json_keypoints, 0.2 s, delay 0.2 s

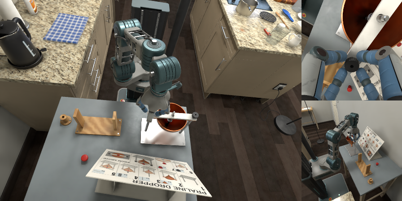R 472 19 248, 0 0 -100, 97 -25 0, 33, tips 0 -26 157, 26 0 157, 0 26 158, -26 0 157. Base. Camera 778 -69 846, -51 12 -85, 0 99 14
{"arm": {"points": [471.8, 19.2, 368.4, 446.6, 25.9, 248.3, 497.7, 12.8, 248.4], "thumb": [0.0, -25.7, 157.5], "index": [26.0, 0.0, 157.4], "middle": [0.0, 26.1, 157.8], "ring": [-26.4, 0.0, 157.2]}, "base": [0.0, 0.0, 0.000]}

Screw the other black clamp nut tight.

{"arm": {"points": [472.0, 18.9, 368.1, 452.2, 2.0, 248.1, 492.0, 36.8, 248.2], "thumb": [0.0, -25.9, 157.6], "index": [26.3, 0.0, 157.3], "middle": [0.0, 25.9, 157.8], "ring": [-26.0, 0.0, 157.6]}, "base": [0.1, 0.0, 0.000]}
